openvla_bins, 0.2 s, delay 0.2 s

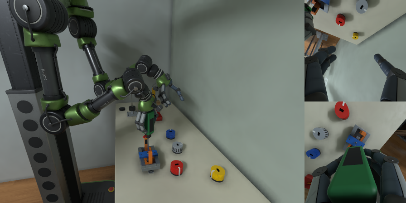R -19 116 691, 1 94 33, -67 26 -70, 35, tips 0 -27 145, 12 26 146, -12 26 146. L 110 -4 754, 44 87 -23, 74 -21 63, 93, tips 0 56 145, 12 -54 146, -12 -54 146. Base. Camera 538, 0 -94 -34

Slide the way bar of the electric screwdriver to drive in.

128 128 128 128 128 128 42 128 128 128 128 129 129 128 128 128 128 128 128 128 128 128 188 128 128 128 128 128 128 128 128 128 128 128 128
